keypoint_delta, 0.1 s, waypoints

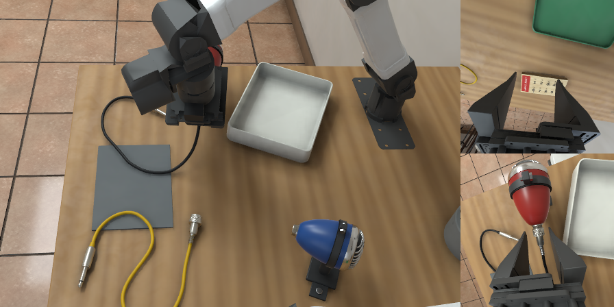R 2 588 691, 6 88 48, 100 -4 -4, 42. L 84 551 110, 1 100 3, 12 2 -99, 75. Camera 663, 7 74 67, 100 -9 0

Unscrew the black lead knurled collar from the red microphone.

R514509500462488504474508504 L500500500
